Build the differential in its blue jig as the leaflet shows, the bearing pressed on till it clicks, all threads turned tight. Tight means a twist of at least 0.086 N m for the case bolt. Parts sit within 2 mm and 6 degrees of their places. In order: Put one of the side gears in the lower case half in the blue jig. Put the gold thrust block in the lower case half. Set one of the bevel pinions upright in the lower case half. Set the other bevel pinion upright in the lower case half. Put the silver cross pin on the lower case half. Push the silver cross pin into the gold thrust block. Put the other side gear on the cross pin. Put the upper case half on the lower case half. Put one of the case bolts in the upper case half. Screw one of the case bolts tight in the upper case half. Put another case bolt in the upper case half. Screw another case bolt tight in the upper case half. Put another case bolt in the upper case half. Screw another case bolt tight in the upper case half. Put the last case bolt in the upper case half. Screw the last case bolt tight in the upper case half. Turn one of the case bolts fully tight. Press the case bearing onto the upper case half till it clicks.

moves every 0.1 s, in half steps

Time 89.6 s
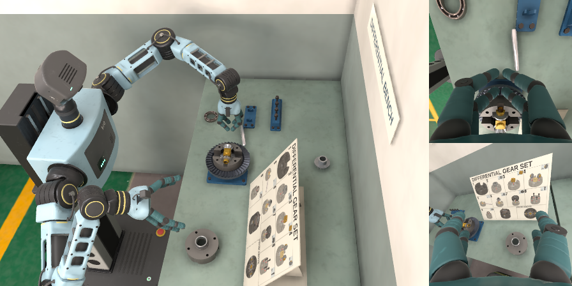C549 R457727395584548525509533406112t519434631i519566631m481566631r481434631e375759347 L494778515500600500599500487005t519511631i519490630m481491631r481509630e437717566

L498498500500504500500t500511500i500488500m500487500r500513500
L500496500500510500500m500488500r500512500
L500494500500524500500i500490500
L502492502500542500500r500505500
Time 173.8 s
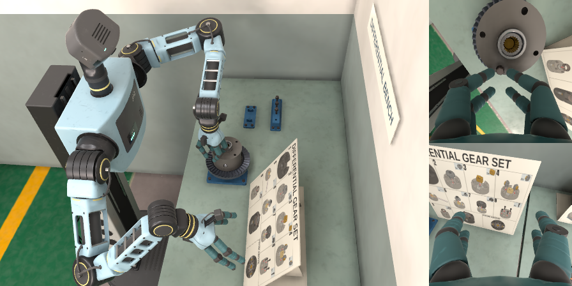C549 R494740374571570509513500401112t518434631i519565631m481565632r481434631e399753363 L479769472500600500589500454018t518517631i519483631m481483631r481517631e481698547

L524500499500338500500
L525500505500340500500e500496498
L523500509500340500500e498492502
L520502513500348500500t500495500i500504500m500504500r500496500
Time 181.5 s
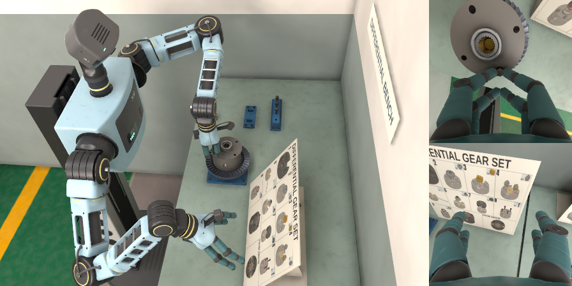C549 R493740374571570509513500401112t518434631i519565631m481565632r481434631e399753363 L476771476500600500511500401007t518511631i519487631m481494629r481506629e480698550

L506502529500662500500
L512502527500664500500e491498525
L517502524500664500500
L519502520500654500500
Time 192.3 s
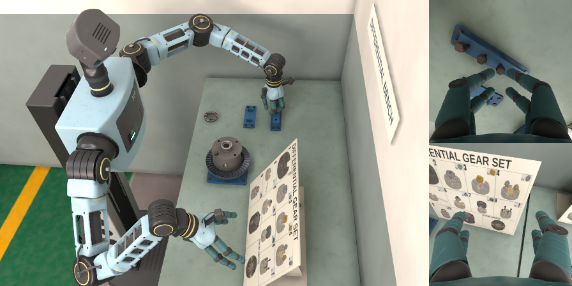C549 R494740374571570509513500401112t518434631i519565631m481565632r481434631e399753363 L537789545500600500541500409016t519517630i519484630m481483630r481516630e470709572

Lt500496501i500503501m500503501r500497501
L498506500t500497500i500502501m500502501r500498501
Lt500495500i500504501m500503501r500496501
Li500504500m500504500r500496500
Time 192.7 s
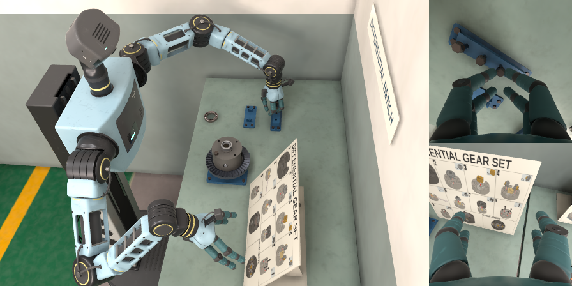C549 R494740374571570509513500401112t518434631i519565631m481565632r481434631e399753363 L537790545500600500541500409010t519513631i519486631m481486631r481513631e470709572

Lt499500500i500500499m500504500
Lt500495498i500510496m500507497r500492497
Lt500489495i500519491m500515493r500484492
Lt500484493i500525488m500520489r500479488
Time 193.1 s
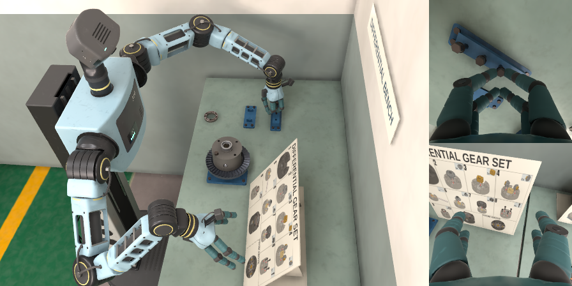C549 R494740374571570509513500401112t518434631i519565631m481565632r481434631e399753363 L537790545500600500541500409008t519512631i519488631m481493629r481505629e470709571

Lt500485493i500523488
Lt500484492i500523488
Lm500516491r500484491
hold
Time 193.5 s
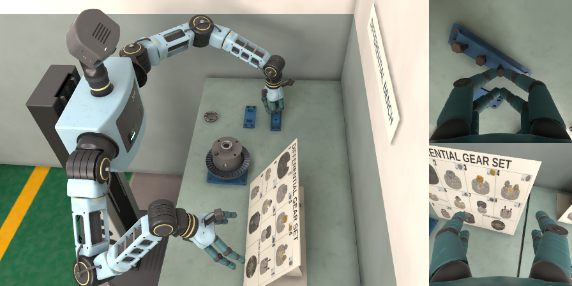C549 R494740374571570509513500401112t518434631i519565631m481565632r481434631e399753363 L537790545500600500541500409007t519511630i519488631m481494628r481504628e470709571

hold
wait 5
L498488500e502488498
L498476500
L498458500500498500500
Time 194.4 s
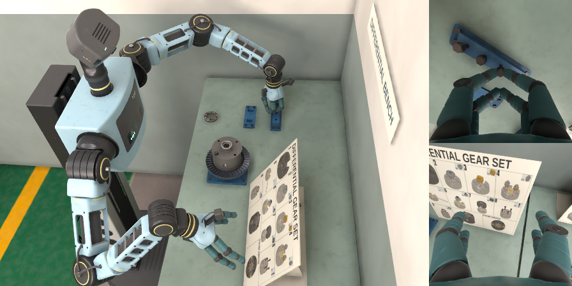C549 R494740374571570509513500401112t518434631i519565631m481565632r481434631e399753363 L537789545500600500541500409007t519511630i519488631m481494628r481504628e470708572

L496444499500496500500
L493424493500482500500
L490406483500462500500
L479396466500438500500
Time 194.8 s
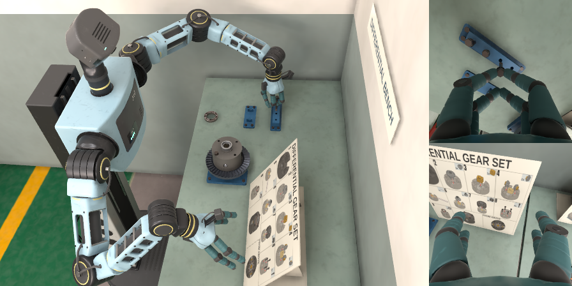C549 R494740374571570509513500401112t518434631i519565631m481565632r481434631e399753363 L537779544500600500548500412007t519511630i519488631m481494628r481504628e468704574

L469398448500420502500
L459410433500408502500
L453424422500402502500
L448438414500400502500e503466490
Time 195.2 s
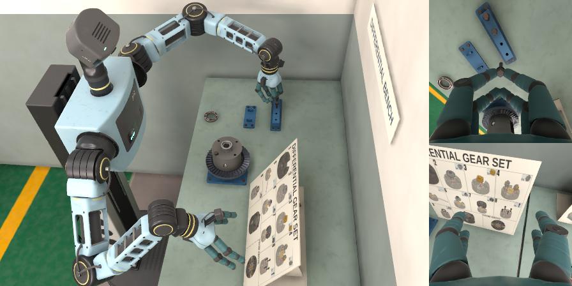C549 R494740374571570509513500401112t518434631i519565631m481565632r481434631e399753363 L531764535500600500582500443007t519511630i519488631m481494628r481504628e467698575

L445448408500400500500e506468485
L443458403500400500500e511470478
L440468401500400500500e515474474
L440474399498398502500e516472470
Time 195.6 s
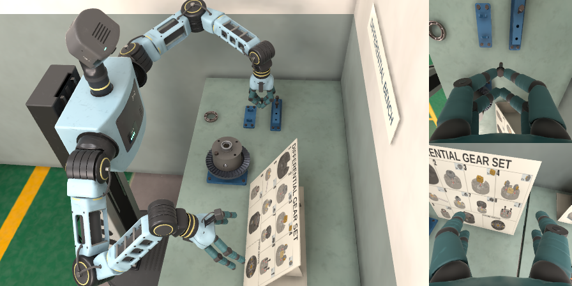C549 R494740374571570509513500401112t518434631i519565631m481565632r481434631e399753363 L523757520501600501600499493007t519511630i519488631m481494628r481504628e467693573

L438480399498398502500
L438484397498398502500
L438488397500400500500
L440494401500404500500
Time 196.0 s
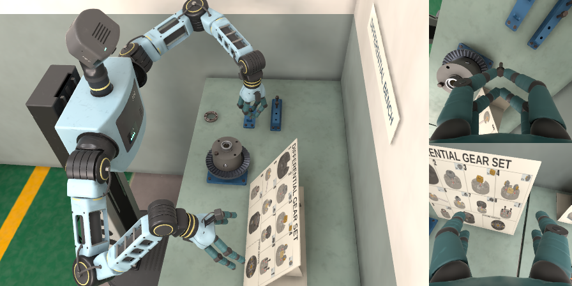C549 R494740374571570509513500401112t518434631i519565631m481565632r481434631e399753363 L514754504500600501588500547007t519511630i519488631m481494628r481504628e470689567

L445498406498408500500
L451500422498420500500
L461502437498434500500
L472502455498452500500
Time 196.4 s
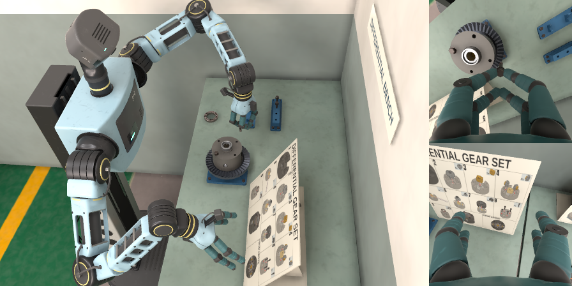C549 R494740374571570509513500401112t518434631i519565631m481565632r481434631e399753363 L506754491500600501559499581007t519511630i519488631m481494628r481504628e474686559

L480502472498468500500
L488502485498482500500
Lt500485493i499524487
L496500499
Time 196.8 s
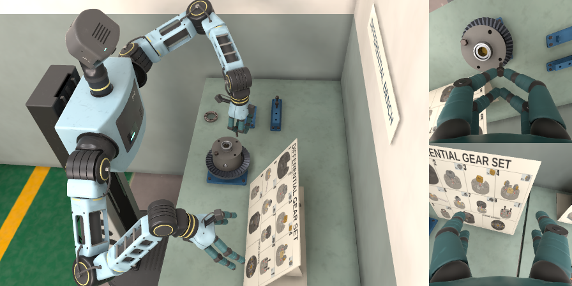C549 R494740374571570509513500401112t518434631i519565631m481565632r481434631e399753363 L504754487500600500547500588007t519511630i519488631m481494628r481504628e475686557

hold
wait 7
L499506504
L497516504
L495528505
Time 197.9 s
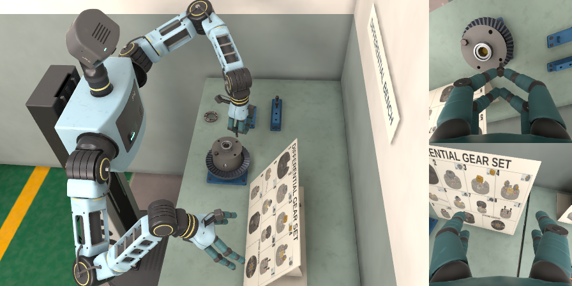C549 R494740374571570509513500401112t518434631i519565631m481565632r481434631e399753363 L504755487500600500546500589007t519511630i519488631m481494628r481504628e475686557

L494534503
L494532503
L496526503
L498518502
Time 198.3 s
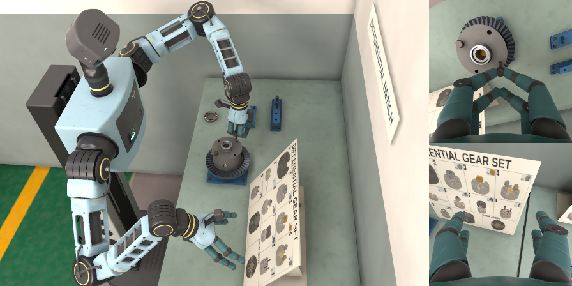C549 R494740374571570509513500401112t518434631i519565631m481565632r481434631e399753363 L503761487500600500547500589007t519511630i519488631m481494628r481504628e476688557

L498514502
hold
hold
hold
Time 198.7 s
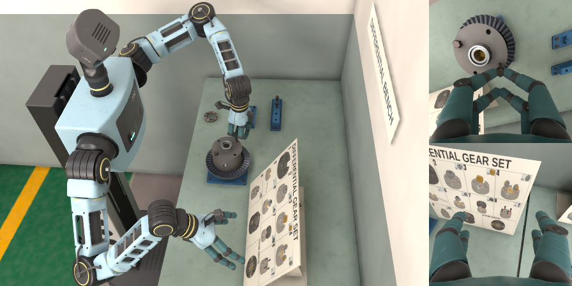C549 R494740374571570509513500401112t518434631i519565631m481565632r481434631e399753363 L503762487500600500547500589007t519511630i519488631m481494628r481504628e476689557

hold
L498510502t500486494i499524487
L498520502500498500500i499524487e503502494
L500534502i499524487
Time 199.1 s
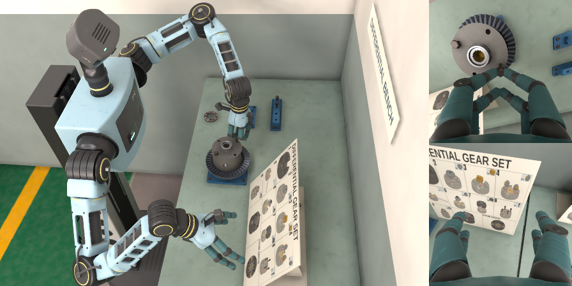C549 R494740374571570509513500401112t518434631i519565631m481565632r481434631e399753363 L503764487500600500546500589007t519511630i519488631m481494628r481504628e476689556

L500540502i499524487
L500538502i499524487
L498530502500506500500i499524487
L494518497500532500500i499524487
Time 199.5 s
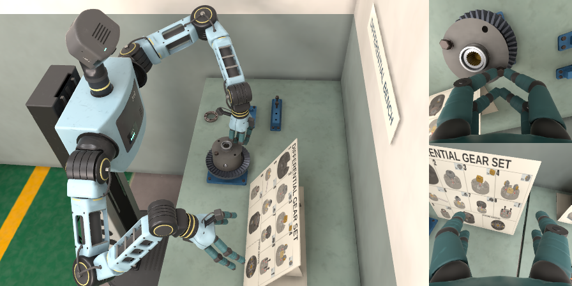C549 R494740374571570509513500401112t518434631i519565631m481565632r481434631e399753363 L503770487500600500547500588007t519511630i519488631m481494628r481504628e477691555

L491508493500564500500i499524487
L487502490500600500500i499525487
L483500490498624500500i499524487
L481500492498628500500i499524487
